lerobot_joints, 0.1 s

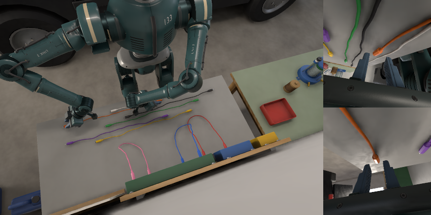R joints 69 80 -128 122 -153 88 -20, 224 -500 834, 0 -70 -71, 100 0 0, 26. L joints 72 -20 -125 78 -81 100 27, 227 1 833, -18 69 -70, -97 -25 0, 32. Torso joints 460. Base. Camera 639 -160 1760, -36 17 -92, 31 95 5
{"right_j1.pos": 69.5, "right_j2.pos": 79.6, "right_j3.pos": -128.0, "right_j4.pos": 121.9, "right_j5.pos": -153.2, "right_j6.pos": 87.7, "right_j7.pos": -20.0, "right_grip.pos": 24, "left_j1.pos": 71.6, "left_j2.pos": -19.8, "left_j3.pos": -124.7, "left_j4.pos": 77.7, "left_j5.pos": -81.1, "left_j6.pos": 100.2, "left_j7.pos": 27.1, "left_grip.pos": 29, "t1.pos": 459.9, "forward.pos": 0.0, "left.pos": 0.0, "turn_left.pos": 0.0}

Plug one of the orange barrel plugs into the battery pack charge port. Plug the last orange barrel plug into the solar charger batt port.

{"right_j1.pos": 64.5, "right_j2.pos": 78.7, "right_j3.pos": -124.7, "right_j4.pos": 118.7, "right_j5.pos": -154.2, "right_j6.pos": 85.4, "right_j7.pos": -19.7, "right_grip.pos": 24, "left_j1.pos": 68.6, "left_j2.pos": -17.7, "left_j3.pos": -124.8, "left_j4.pos": 78.1, "left_j5.pos": -84.6, "left_j6.pos": 100.3, "left_j7.pos": 27.4, "left_grip.pos": 29, "t1.pos": 458.5, "forward.pos": 0.1, "left.pos": 0.0, "turn_left.pos": 0.0}
